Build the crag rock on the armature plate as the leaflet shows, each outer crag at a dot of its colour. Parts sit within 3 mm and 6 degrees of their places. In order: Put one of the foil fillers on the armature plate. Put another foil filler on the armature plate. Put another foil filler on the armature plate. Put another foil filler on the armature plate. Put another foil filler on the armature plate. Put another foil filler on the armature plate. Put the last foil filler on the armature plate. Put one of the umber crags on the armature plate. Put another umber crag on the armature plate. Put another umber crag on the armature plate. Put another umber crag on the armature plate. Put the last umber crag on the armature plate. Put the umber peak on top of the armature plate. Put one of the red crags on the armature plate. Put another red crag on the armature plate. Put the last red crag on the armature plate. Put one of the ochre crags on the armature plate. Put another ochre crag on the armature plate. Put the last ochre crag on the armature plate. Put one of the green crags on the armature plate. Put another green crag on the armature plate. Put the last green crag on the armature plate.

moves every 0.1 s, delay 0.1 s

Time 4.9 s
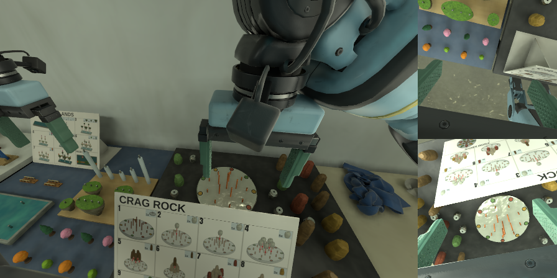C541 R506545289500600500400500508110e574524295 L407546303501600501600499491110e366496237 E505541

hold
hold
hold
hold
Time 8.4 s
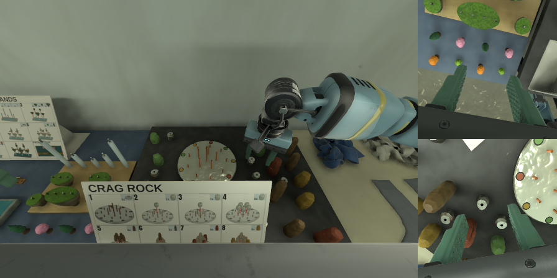C546 R537600320500600499413501549052e608546290 L382578292501600501600499499052e350535224 E500546

R514538512500517500500 L533512527e507564558
R514538511500515500500 L538511531e515550560
R512534510501512500500 L541507535e519528558
R508528506501508500500 L541505533e520511552
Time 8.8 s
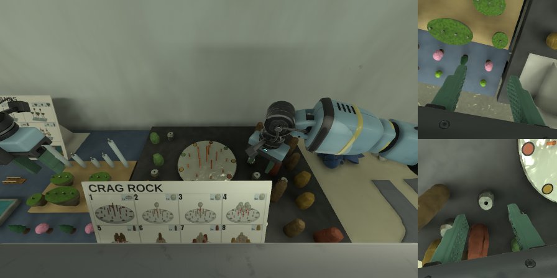C546 R543615324500600499425501567052e610553288 L395582303501600501600499500052e353554243 E500546

R503519503500505500500 L536504528e519502543
R500508501 L528502522e515497531
L518501515500500500500e511496521
L508501507
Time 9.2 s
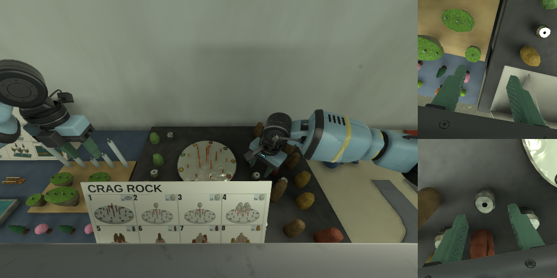C546 R545624326500600500432500573052e610556287 L411584316500600501600500500052e362556264 E500546

L502501501
hold
R500500500
hold
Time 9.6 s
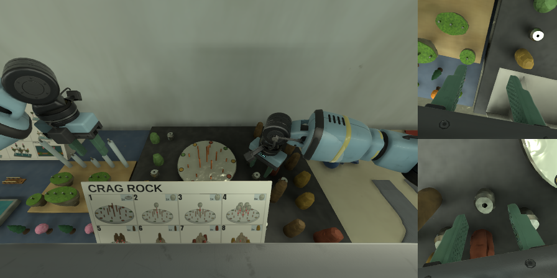C546 R545624326500600500431500573052e610557287 L412584317500600501600500500052e362556265 E500546

hold
Le498492498
Le496484497
L500499500e495481496
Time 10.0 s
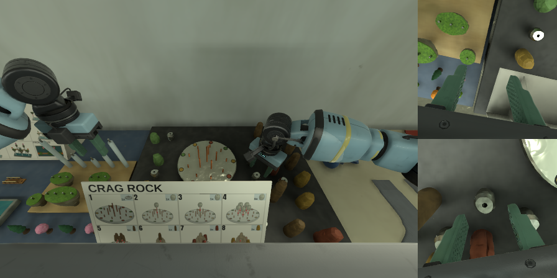C546 R545624326500600500431500573052e610557287 L412584317500600501600500500052e361553264 E500546

Le496483497
Le497483497
Le498483497
Le498483497
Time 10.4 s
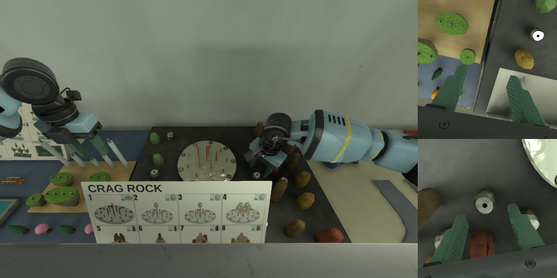C546 R545624326500600500431500573052e610557287 L412584317500600500600500500052e360547263 E500546

Le498484497
L500500501e499485498
Le499485497
Le500486498
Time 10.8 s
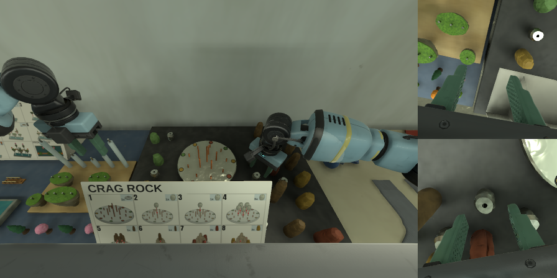C546 R545624326500600500431500573052e610557287 L412584317500600500600500500052e359540262 E500546

Le500486498
L500500500e500484497
Le501482497
Le501483497
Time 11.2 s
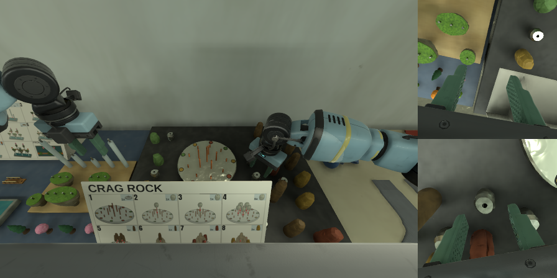C546 R545624326500600500431500573052e610557287 L412584317501600500600499500052e359532261 E500546

Le502483498
Le502487499
L500499501501501500500
L500500500
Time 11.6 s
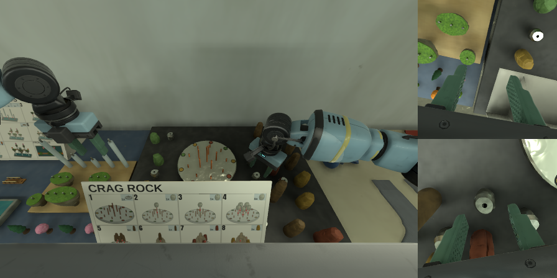C546 R545624326500600500431501573052e610557287 L412584317501600501600499500052e360526260 E500546

L500499500500500500500
hold
hold
R499504497500500500496
R498509495
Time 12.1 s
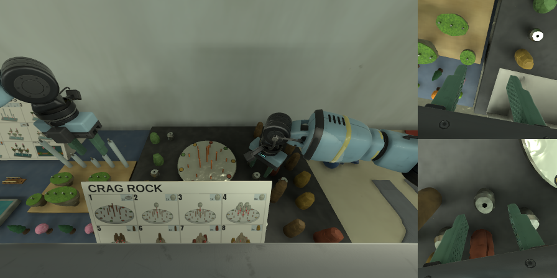C546 R545624326500600500431500573052e610557287 L412584317501600501600499500052e360526260 E500546

R498516496500500500496
R499520499500500500496
R500518500500500500497
R500513500
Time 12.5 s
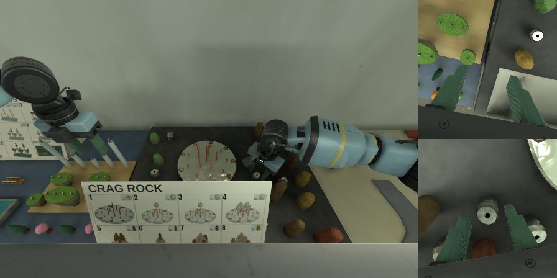C546 R544630325500600500431501573044e609560287 L412584317501600501600499500052e360526260 E500546

R500507500
R500504500
hold
hold
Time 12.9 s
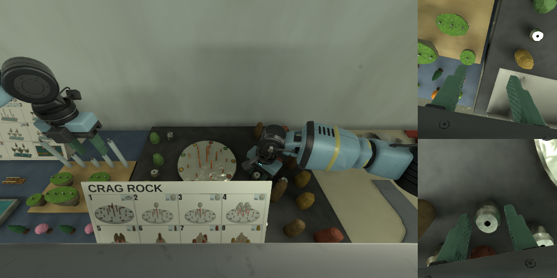C546 R544634325500600500431500573043e609561287 L412584317501600501600499500052e360526260 E500546

R500500500500500500496
hold
hold
R500500500500500500496
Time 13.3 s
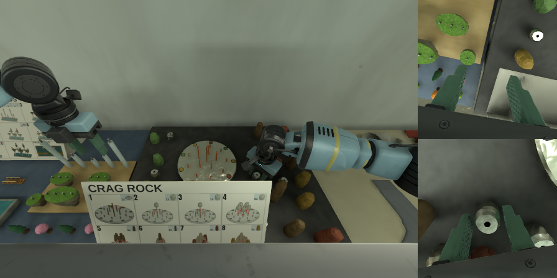C546 R544634325500600500431500573039e608562287 L412584317501600501600499500052e360526260 E500546

hold
R500500500500500500496
hold
R500500500500500500496
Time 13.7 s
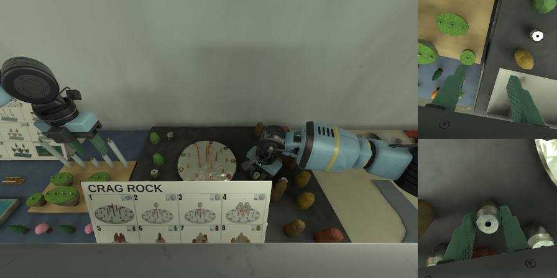C546 R544634325500600500431500573032e609562287 L412584317501600501600499500052e360526260 E500546

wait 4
R499486500500501500500 L510512504500504500500e505496508
R497472501500503500500 L521524509500508500500
R489463505500508501500 L529535512500514500500
R479462509500514501500 L534544514500518500500
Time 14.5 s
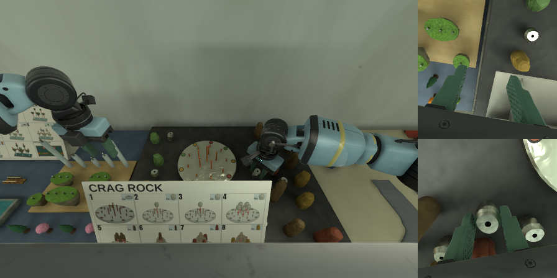C546 R543626325500600500434500575032e609559288 L418591320501600500600499491052e363526265 E500546

R468462513500519500500 L536547515500521500500
R460466516499522500500 L535548515500522500500e529514537
R454471518499523500500 L532545514500520500500e529515533
R452475519500524500500 L528540512501516500500e526516527
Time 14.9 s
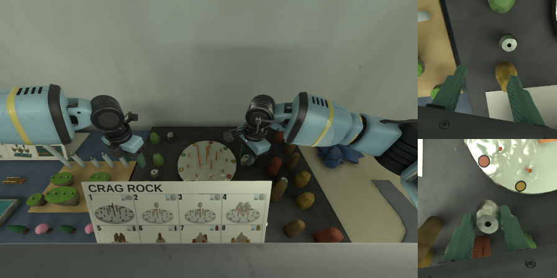C546 R528611331500600499459501591032e599554295 L433611326500600499592500461052e374531280 E500546

R451478520501524500500 L521531508501511500500
R451481519501523500500 L513522504500507500500
R454485518500519500500 L506512503
R460490516500515501500
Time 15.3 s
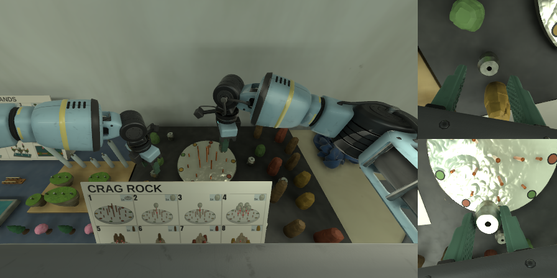C546 R505601341500600499495501600032e572548305 L442624329500600500585500448052e384537289 E500546

R470496512501511501500
R480499509501506500500
R490500505501503500500
hold
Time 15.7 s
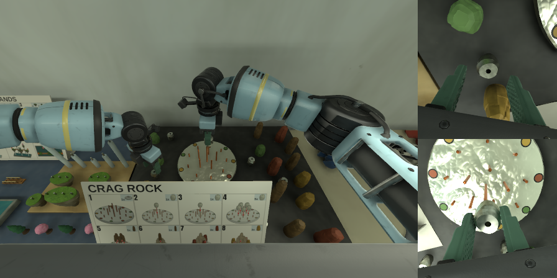C546 R495600344500600500507500600032e562548306 L442624329500600500585500448052e383537289 E500546

hold
hold
R499504498
R498507496
